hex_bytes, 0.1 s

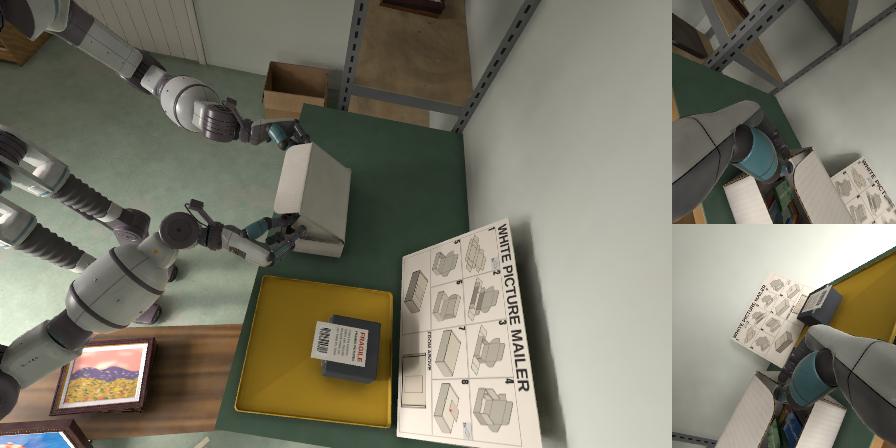R -5 725 405, 81 7 59, 57 16 -80, 2, tips 22 40 154, 25 68 156, 9 56 79. L 15 725 636, 72 9 -69, -68 -14 -72, 0, tips 21 -45 154, 25 -69 156, 9 -56 78. Base. Camera 1692, 11 86 50, 99 -12 0

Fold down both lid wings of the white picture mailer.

7FD7FC7FB800800800FCE8008008008008008008008008008017F47F48937F1813FFF7FC81280B800800800800800800800800800
